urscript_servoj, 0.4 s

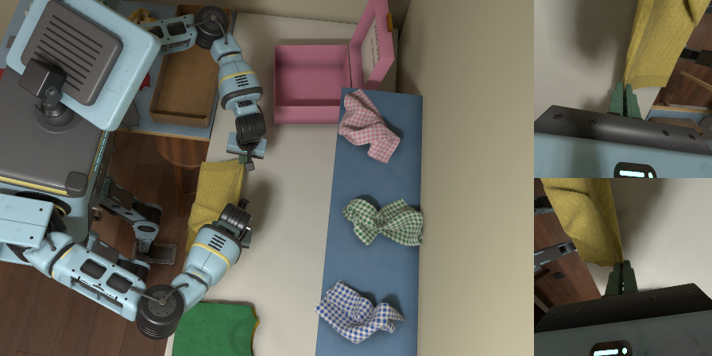R joints 99 26 -104 96 89 -76 -20, 428 -99 869, -15 0 -99, 99 0 -15, 4. L joints 96 38 -101 101 85 -78 -27, 431 181 868, -14 1 -99, -99 1 14, 4. Torso joints 478. Base. Camera 623 -610 2399, -7 43 -90, 99 13 -1
servoj([1.7257, 0.4451, -1.8219, 1.6725, 1.5620, -1.3270, -0.3442]) # right
rq_move(246) # right
servoj([1.6788, 0.6664, -1.7635, 1.7617, 1.4920, -1.3673, -0.4753]) # left
rq_move(247) # left
set_torso([0.478])
set_base([0.000, 0.000, 0.0000])

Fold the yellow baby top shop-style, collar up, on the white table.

servoj([1.6835, 0.3882, -1.8148, 1.4937, 1.5477, -1.3077, -0.4571]) # right
rq_move(253) # right
servoj([1.6429, 0.5980, -1.7534, 1.5863, 1.4790, -1.3390, -0.5744]) # left
rq_move(255) # left
set_base([0.000, 0.000, -0.0001])
